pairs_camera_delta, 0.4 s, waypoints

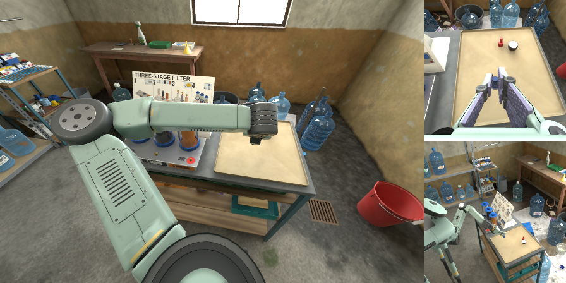R 165 -29 596, 20 8 98, 96 18 -21, 10. Camera 556, 0 -71 -70

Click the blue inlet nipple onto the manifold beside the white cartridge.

position x=-149 y=-10 z=-34 rotation rx=-1.7 ry=-8.3 rz=-6.8 grip=-3
